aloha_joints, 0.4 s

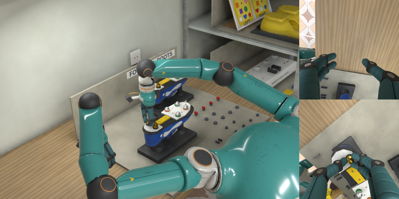R joints 149 10 -80 48 -69 99 -92, 481 181 170, 4 -2 -100, 96 -29 4, 7, tips 0 -12 145, 12 13 146, -12 10 146. L joints 141 122 -83 114 -68 112 49, 349 458 177, 0 -1 -100, 91 41 0, 62, tips 0 40 145, 12 -39 146, -12 -39 147. Torso joints 332. Base. Camera -741 850 1076, 76 -42 -50, -51 -86 -5
[2.468, 2.137, -1.445, 1.983, -1.182, 1.957, 0.856, 0.49, 0.000, 0.040, 0.145, 0.012, -0.039, 0.146, -0.012, -0.039, 0.147, 2.596, 0.171, -1.399, 0.841, -1.197, 1.728, -1.599, 0.05, 0.000, -0.012, 0.145, 0.012, 0.013, 0.146, -0.012, 0.010, 0.146, 0.332, 0.000, 0.000, 0.000]

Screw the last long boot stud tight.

[2.470, 2.138, -1.443, 1.986, -1.180, 1.959, 0.859, 0.50, 0.000, 0.041, 0.145, 0.012, -0.039, 0.146, -0.012, -0.039, 0.147, 2.612, 0.155, -1.424, 0.809, -1.168, 1.738, -1.232, 0.00, 0.000, 0.006, 0.135, 0.012, -0.003, 0.140, -0.012, -0.005, 0.140, 0.333, 0.000, 0.000, 0.000]
